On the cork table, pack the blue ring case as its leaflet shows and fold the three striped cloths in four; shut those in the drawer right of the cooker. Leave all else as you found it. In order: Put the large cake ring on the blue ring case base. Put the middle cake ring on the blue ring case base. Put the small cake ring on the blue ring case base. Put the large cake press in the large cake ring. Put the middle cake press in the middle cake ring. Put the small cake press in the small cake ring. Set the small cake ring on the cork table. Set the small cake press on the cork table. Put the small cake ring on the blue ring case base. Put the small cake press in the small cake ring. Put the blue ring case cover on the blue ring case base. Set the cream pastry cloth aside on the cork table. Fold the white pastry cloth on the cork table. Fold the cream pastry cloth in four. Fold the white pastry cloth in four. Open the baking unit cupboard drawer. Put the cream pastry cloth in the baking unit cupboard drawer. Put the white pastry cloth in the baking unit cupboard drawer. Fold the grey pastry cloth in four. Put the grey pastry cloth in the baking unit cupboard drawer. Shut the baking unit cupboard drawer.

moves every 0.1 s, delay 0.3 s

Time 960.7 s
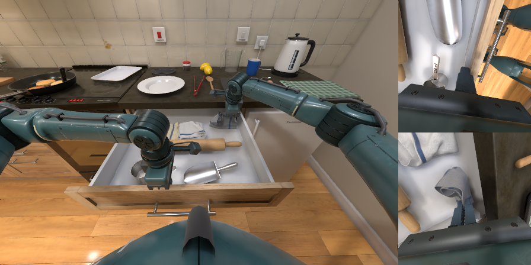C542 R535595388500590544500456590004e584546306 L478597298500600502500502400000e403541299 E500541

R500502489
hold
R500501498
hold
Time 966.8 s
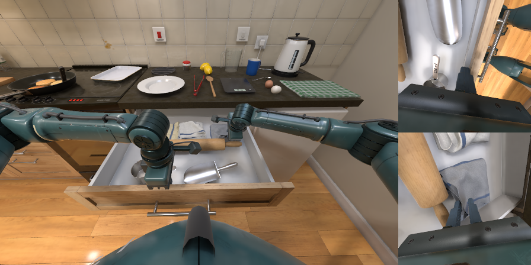C542 R536607367500585553500447585018e600551298 L478597298500600502500502400000e403541299 E500541

R501484496
R501482497498500500500
R501484497
R501490498
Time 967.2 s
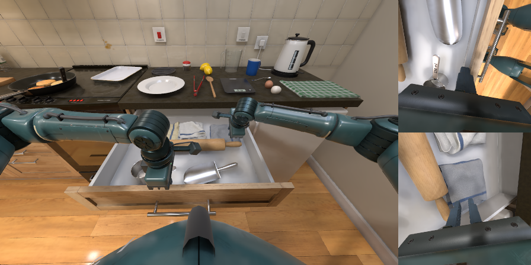C542 R537600366500586551500449586018e601548297 L478597298500600502500502400000e403541299 E500541

hold
hold
hold
R503489494499500500503 L500495501
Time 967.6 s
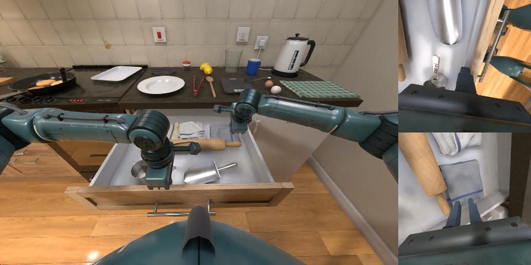C542 R537596365500587550500450587018e602546297 L478597298500600502500502400000e403541299 E500541

R507477488499500500507 L500490503
R510471486 L500487503
R511473486499500500505 L500487501
R511475485 L500487499
R512476484499500500504e513486489 L500488496e499496500
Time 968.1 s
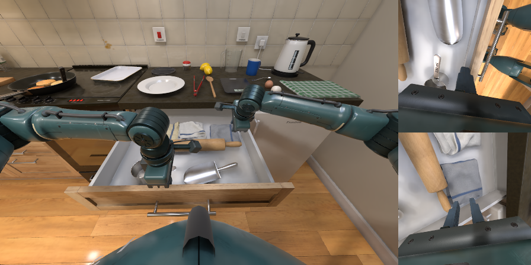C542 R539591363500587549500451587025e603544296 L478595298500600502500502400000e403540299 E500541

R515478483 L500490493e501492500
R517480482499500500504 L500492490
R519482480 L500494487
R520484479499500500504 L500496486
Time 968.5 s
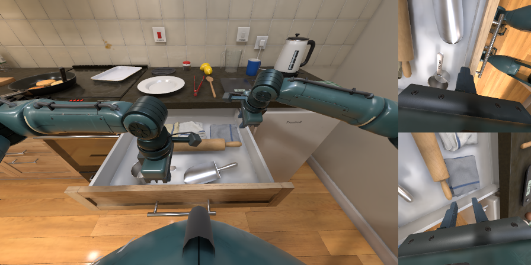C542 R544578355500587549500451587034e611538290 L478589298500600502500502400000e403537299 E500541

R521484479 L500500486
R521484480500500500504 L500503487501500500500
R521484480 L500506488
R521484479499501500504 L501508489501500500500
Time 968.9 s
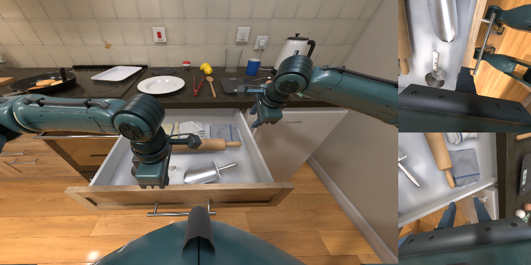C542 R552571347500588548500452588042e618535282 L478586292500600502500502400000e404535299 E500541

R521484479 L501510493501500500500
R519485480499500500500 L500511496501500500500
R512491488 L500512498502500500500
R505497496 L500513499
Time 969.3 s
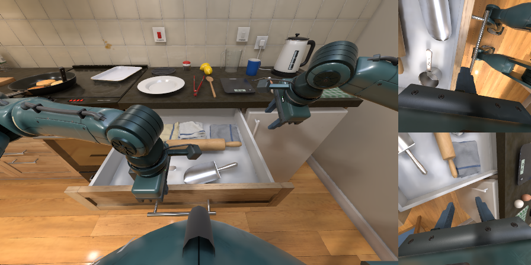C542 R561564338500588547501453588050e625534272 L478589287500600504500504400000e405537300 E500541

L500513500501500499500
L500512500501500500500
L500508500501500500500
hold
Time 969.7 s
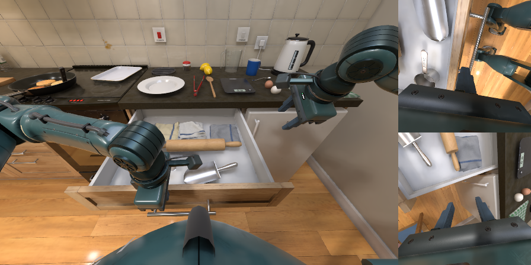C542 R566560333500588547500453588050e627534268 L478594287500600506500506400000e405540300 E500541

hold
hold
L500500502501500500500
L500501504502500500500
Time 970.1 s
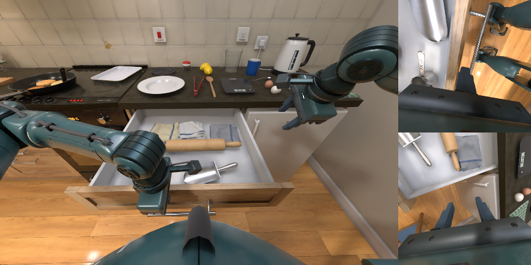C542 R566560334500588547500453588050e627534268 L478597287500600507500507400000e405541300 E500541

L500501504
L500501503501500500500
hold
hold
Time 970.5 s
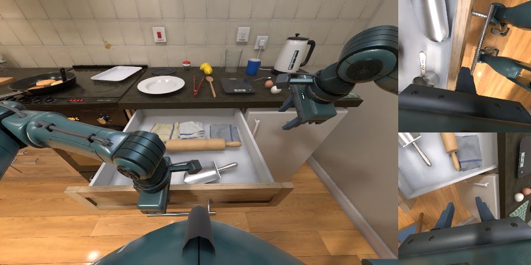C542 R566560334500588547500453588050e627534268 L478597288500600508500508400000e405541300 E500541

hold
L500500501
hold
L500500501
L500500501501500500500
hold
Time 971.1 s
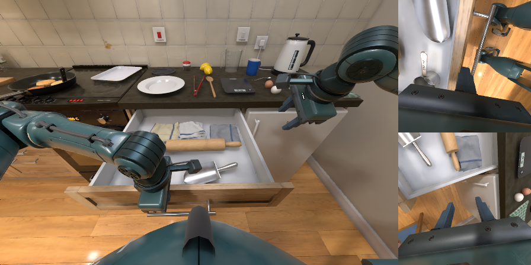C542 R566560334500588547500453588050e627534268 L478598288500600509500509400000e405541300 E500541

L500500502
hold
L500500503501500500500
L500500504
L500500504
L500500504502500500500
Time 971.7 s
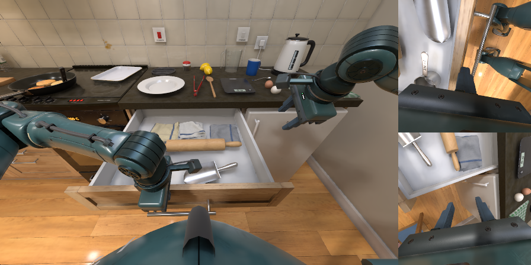C542 R566560334500588547500453588050e627534269 L478598289500600509500509400000e405541300 E500541

L500500504
L500500505
L500500505501500500500
L500500505502499500500
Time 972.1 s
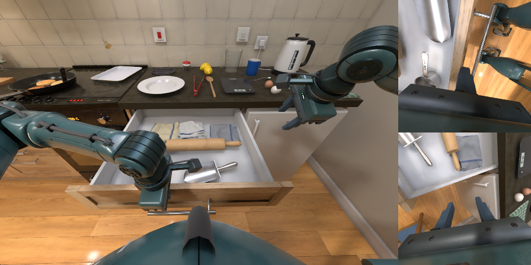C542 R566560334500588547500453588050e627534269 L478598290500599511500511401000e405541300 E500541

L500500505
L500500505502500500500
L500500505
L500500505502500500500
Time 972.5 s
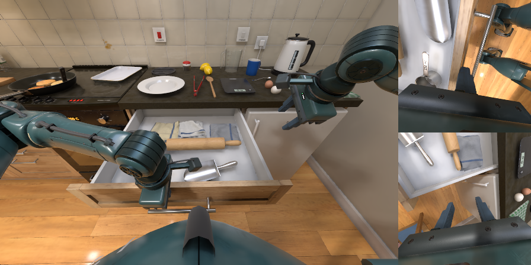C542 R566560334500588547500453588050e627534269 L478598291500599512500512401000e405541300 E500541

L500500506502500500500
L500500506502500500500
L500500506502500500500
L500500506502500500500
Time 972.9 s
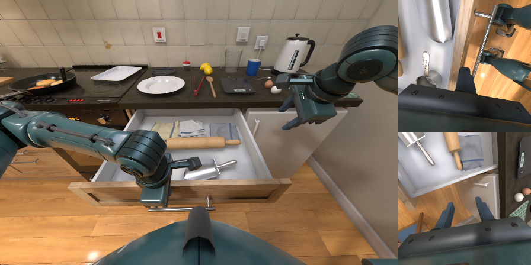C542 R566560334500588547500453588050e627534269 L478598292500599514500514401000e405541300 E500541

L500500507502500500500
L500500507502500500500
L500500507503500500500
L500500506
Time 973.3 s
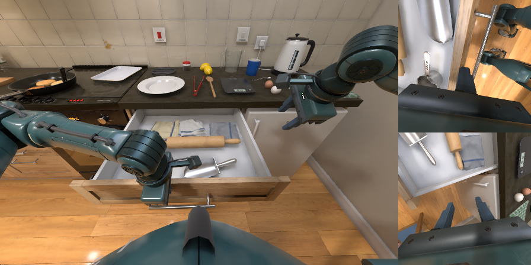C542 R566560334500588547500453588050e627534269 L478598294500599516500516401000e404541300 E500541

L500500506502500500500
L500500507503500500500
L500500508
L500500508502500500500
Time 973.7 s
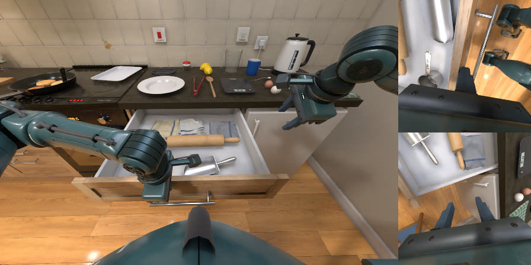C542 R566560334500588547500453588050e627534269 L478598296500598518500518402000e404541300 E500541

L500500508503500500500
L500500508
L500500508503499500500
L500500508503499500500
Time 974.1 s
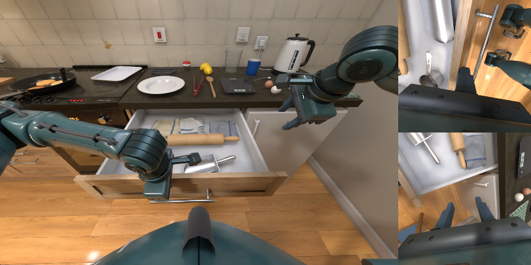C542 R566560334500588547500453588050e627534269 L478598298500598521499521402000e404541300 E500541

L500500508503500500500
L500500508503500500500
L500500508503500500500
L500500508503500500500
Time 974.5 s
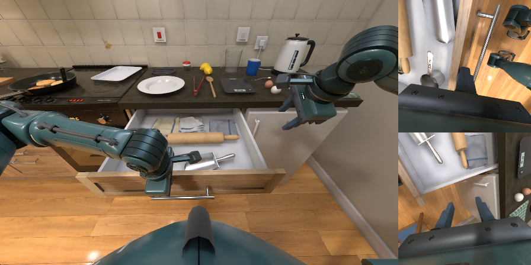C542 R566560334500588547500453588050e627534269 L478598301500597524500524403000e404541300 E500541

L500500509503500500500
L500499509503500500500
L501499510503500500500
L501499510503500500500
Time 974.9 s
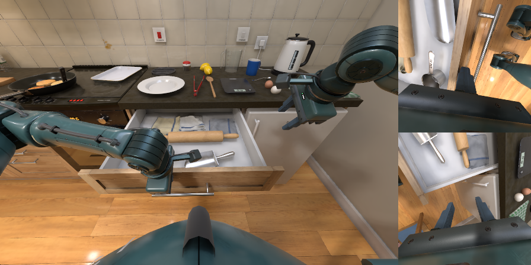C542 R566560334500588547500453588050e627534269 L478598303500596528500528404000e404541300 E500541

L501499510504500500500
L501499509504500499500
L501499510504500499500e499497499
L501499510503500500500e500497501
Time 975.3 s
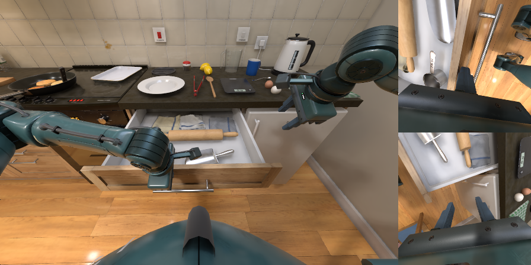C542 R566560334500588547500453588050e627534269 L478598306499595531500531405000e404541300 E500541

L501499511504500500500e500498501
L501499510504500500500e500500501
L501499510504500500500e499500501
L501499511504500500500e499500501
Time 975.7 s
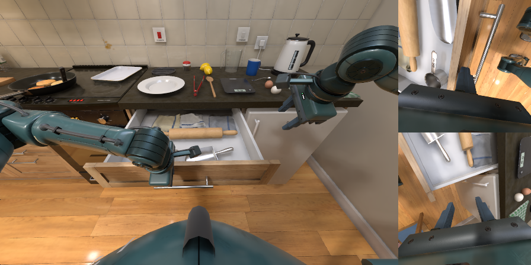C542 R566560334500588547500453588050e627534269 L478599310499594535500535406000e404540300 E500541

L501500511504501499500e499499500
L501500511504501499500
L501500511504500500500
L501500511504500500500
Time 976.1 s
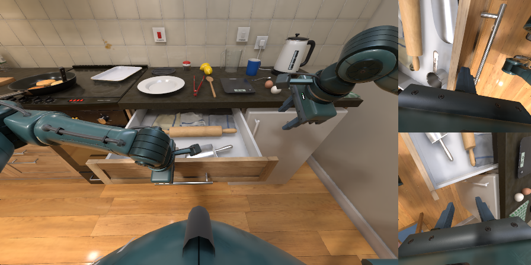C542 R566560334500588547500453588050e627534269 L478599313499592539500539408000e404540300 E500541

L501500511504500500500
L501501511504500500500
L501501511504500499500
L501501511503500499500
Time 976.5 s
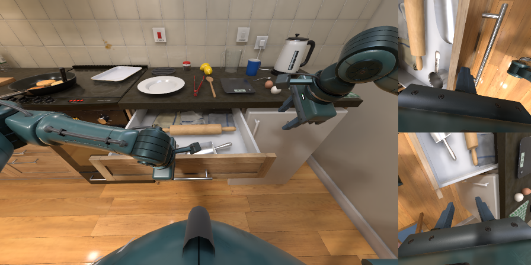C542 R566561334500588547500453588050e627534269 L478599318500590544500544410000e404540300 E500541

L501501511503500500500
L501501511504500500500
L501501511504501500500
L501502511504501500500
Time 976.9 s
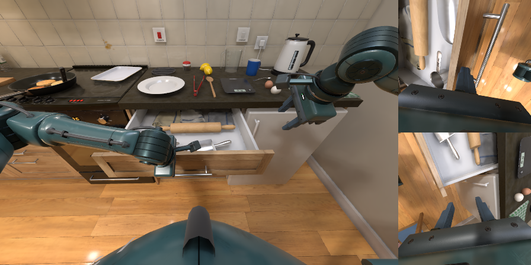C542 R566561334500588547500453588050e627534269 L478599322500588548500548412000e404541300 E500541

L501502511503500500500
L501502511503500499500
L500501511503500499500
L500502511504500500500
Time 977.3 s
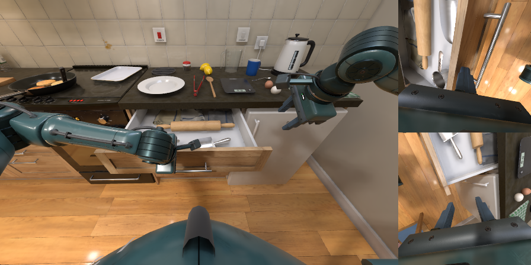C541 R566561334500588547500453588050e627534269 L478599325500585553499553415000e404541300 E500541

L500502511504500500500
L500502511503500500500
L500502511503500500500
L500502511503500500500
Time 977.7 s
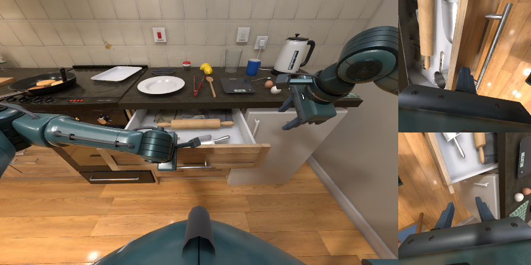C541 R566561334500588547500453588050e627534269 L478600330500582558500558418000e404542300 E500541

L500502510503500500500
L500502510503500500500
hold
hold
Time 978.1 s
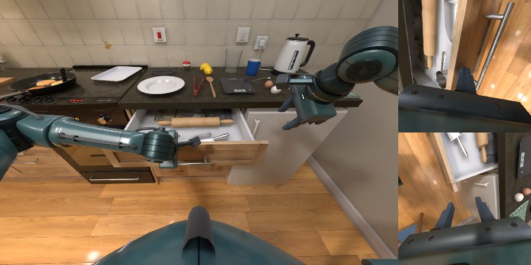C541 R566561334500588547500453588050e627534269 L478600334500579561500561421000e404543300 E500541

hold
hold
hold
hold
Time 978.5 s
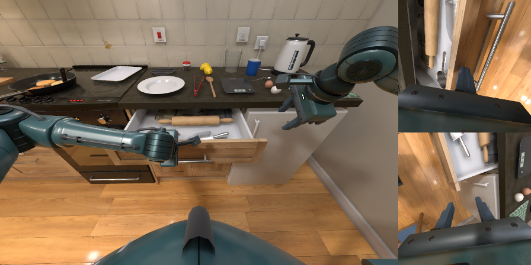C542 R566561334500588547500453588050e627534269 L478600336500578563500563422000e404543300 E500541

R494502507501495495497
R489505515502490491500
R486507518503488490500 L500501501
R486506518503487490500
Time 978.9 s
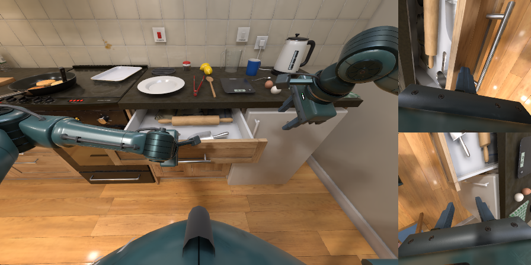C542 R566561334500588547500453588050e627534268 L478600336500578563500563422000e404543300 E500541

R487506518503487490500
R487506518503488490496
R487506518503488490500e490498514
R486505518503488490500e489497514
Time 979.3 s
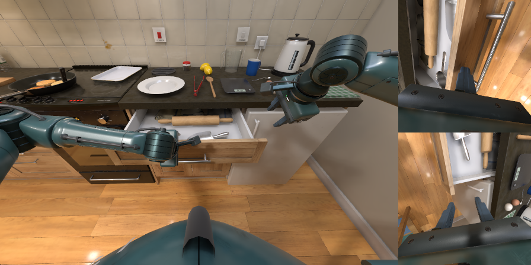C542 R560563341504586551476451584047e621533278 L478600336500578563500563422000e404543300 E500541

R486505517504488491500e488497513
R486506517503487491497
R486506518503487490500
R485508518503488490500
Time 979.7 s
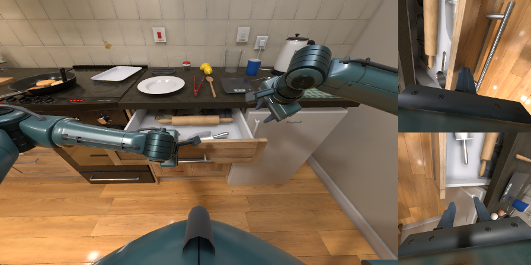C542 R554565349507583556455453576043e616532284 L478600336500578563500563422000e404543300 E500541

R482510517503488491500
R481512516503488491497
R480513516503488491500
R480514516503488490500
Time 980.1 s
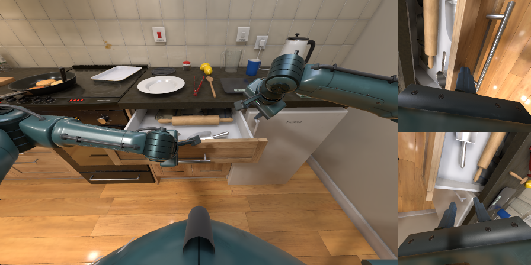C542 R549568355508580560437457565040e612532289 L478600336500578563500563422000e404543300 E500541

R479514516504488490500
R479515515503488491500
R478515515503488491500
R479515516503489491496
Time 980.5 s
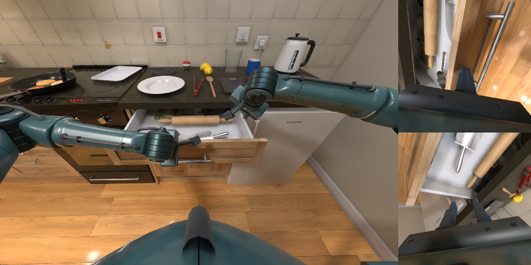C542 R539574363508575565419466549037e603534296 L478600336500578563500563422000e404543300 E500541

R478514516503489491500
R479514515503488491500
R480515515503488491500
R481516515503488491500
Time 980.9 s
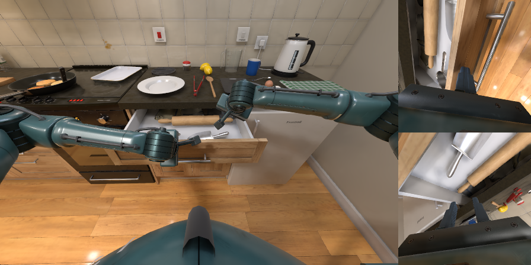C542 R530581370506571570408476533033e595536302 L478600336500578563500563422000e404543300 E500541

R482518515502491493500
R485520516502494495500
R487521516502495496500
R488521515501495496497
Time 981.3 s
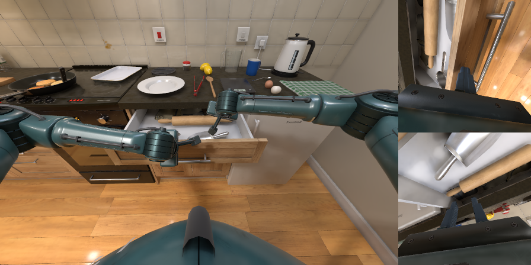C542 R522586375504568573402487517033e589538304 L478600336500578563500563422000e404543300 E500541

R489521515501495496500
R489521515501495496500e483508504
R488522515501495496500e481508504
R489520514502495497500
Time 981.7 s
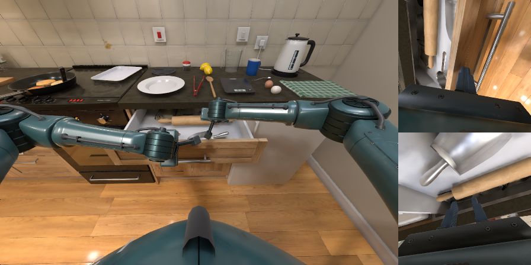C542 R516595382502566575401494509031e581543307 L478600336500578563500563422000e404543300 E500541

R493513509501497498500
hold
hold
hold
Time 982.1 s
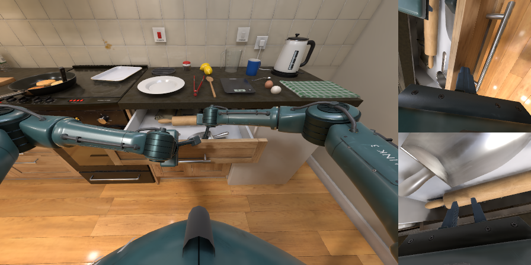C542 R511604388500565576400499501030e573547309 L478600336500578563500563422000e405543300 E500541

R501502505
R500504509
R500505510
R500504510
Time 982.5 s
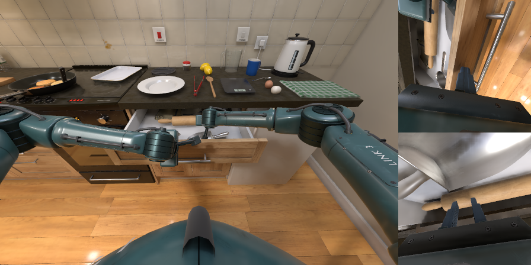C542 R511605389500564577400500500030e572547309 L478600336500578563500563422000e404543300 E500541

R500504509
R500504508
R500504506
R500502505
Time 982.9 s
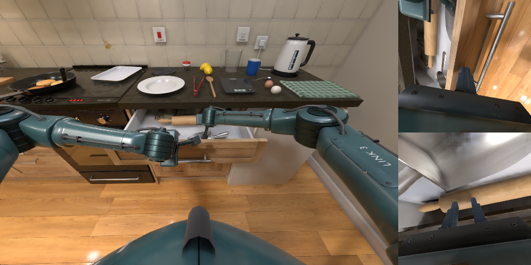C542 R511607393500564577400500500030e570549309 L478600336500578563500563422000e404543300 E500541

R500502503
R500504502
R500504501
R500505501
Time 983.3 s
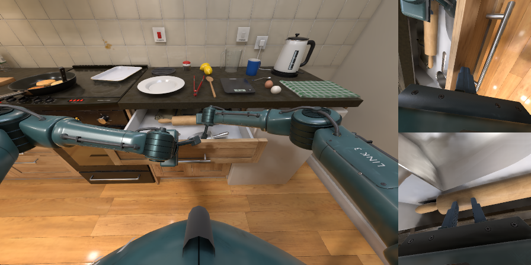C541 R511608396500564577400500500030e568550310 L478600336500578563500563422000e404543300 E500541

R500505502
R500505502
R500505503
R500504503
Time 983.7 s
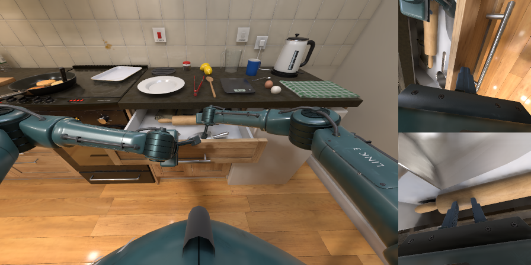C541 R511607397500564577400500500030e568550310 L478600336500578563500563422000e404543300 E500541

R500504503
R500504503
R500504503
hold
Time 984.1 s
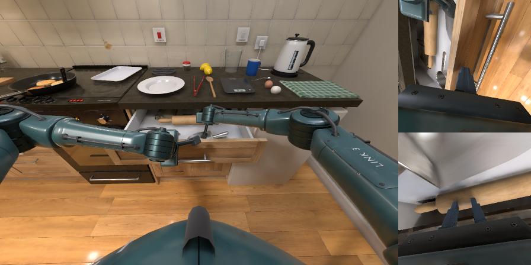C541 R511607398500564577400499500030e567550310 L478600336500578563500563422000e404543300 E500541

R500503502
R500502503
R500502503
R500502502
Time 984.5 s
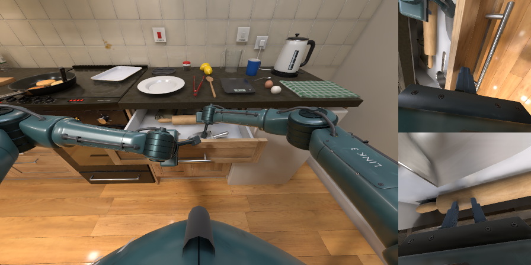C541 R511607399500564577400500500030e566550310 L478600336500578563500563422000e404543300 E500541

R500502503
hold
R500502503
R500501502
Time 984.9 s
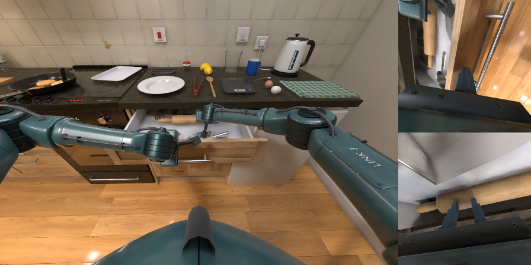C541 R511607400500564577400500500030e565550310 L478600336500578563500563422000e404543300 E500541

R500501503
hold
R501501503
R501501503
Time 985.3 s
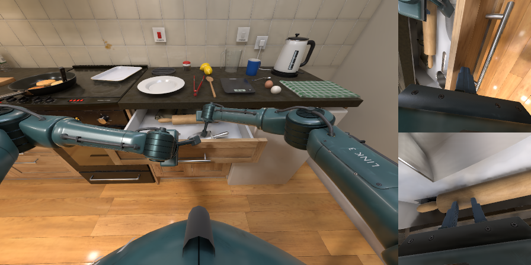C541 R511607400500564577400500500030e565550310 L478600336500578563500563422000e404543300 E500541

R501501503
R500501503
R500500503
hold
